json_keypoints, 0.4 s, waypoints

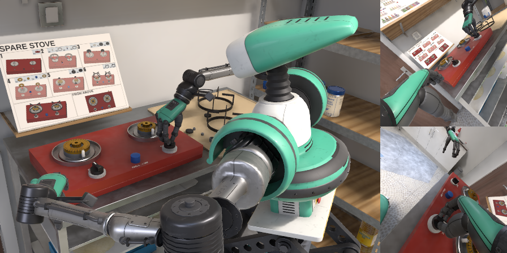R 432 -81 103, 2 1 -100, 37 93 1, 7, tips 15 35 124, 23 57 125, 6 57 125, -10 43 56, -22 42 51. L 478 382 120, 23 -32 -92, -52 76 -39, 90, tips 15 6 125, 21 -99 126, 4 -99 125, -12 -100 122, -28 -99 104. Base. Camera -115 938 729, 38 -81 -44, -89 -44 5
{"right": {"points": [430.2, -82.0, 222.9, 427.3, -93.6, 102.8, 437.3, -68.9, 103.1], "thumb": [14.6, 35.4, 123.9], "index": [23.2, 57.3, 124.7], "middle": [5.8, 56.6, 125.3], "ring": [-10.1, 42.7, 56.2], "little": [-21.7, 41.9, 51.2]}, "left": {"points": [451.0, 420.2, 230.6, 449.8, 423.5, 98.7, 507.1, 340.3, 141.9], "thumb": [15.4, 5.7, 124.8], "index": [21.0, -99.5, 125.7], "middle": [4.1, -98.8, 125.2], "ring": [-12.4, -99.9, 121.6], "little": [-28.0, -99.3, 104.4]}, "base": [0.0, 0.0, 0.000]}

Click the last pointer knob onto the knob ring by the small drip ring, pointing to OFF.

{"right": {"points": [430.6, -81.3, 215.4, 429.2, -90.9, 95.4, 436.6, -72.3, 95.5], "thumb": [15.4, 56.3, 115.9], "index": [21.6, 47.7, 120.9], "middle": [5.4, 46.6, 120.4], "ring": [-10.2, 42.9, 55.8], "little": [-21.2, 41.5, 51.7]}, "left": {"points": [451.1, 419.8, 231.2, 450.0, 423.1, 99.3, 507.3, 339.9, 142.5], "thumb": [15.4, 5.9, 124.9], "index": [21.0, -99.6, 125.6], "middle": [4.1, -99.0, 125.2], "ring": [-12.4, -99.7, 121.6], "little": [-28.1, -99.9, 104.7]}, "base": [-0.1, 0.0, 0.000]}
